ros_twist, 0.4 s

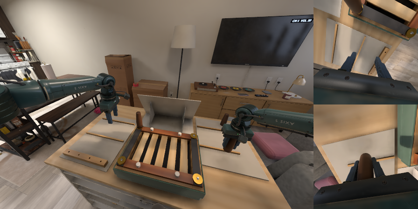R 477 -373 118, 0 0 -100, 23 97 -1, 35. L 572 245 223, 2 7 -100, -100 9 -1, 56. Base. Camera 119 1 581, 86 1 -52, 1 -100 0

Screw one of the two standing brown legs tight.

right_twist: {linear: {x: 0.109, y: 0.170, z: 0.085}, angular: {x: 0.00, y: 0.00, z: 0.00}}
right_gripper: {position: 0.000}
left_twist: {linear: {x: 0.086, y: -0.216, z: 0.049}, angular: {x: -0.12, y: 0.00, z: 0.64}}
left_gripper: {position: 0.056}
cmd_vel: {linear: {x: 0.000, y: 0.000}, angular: {z: 0.000}}
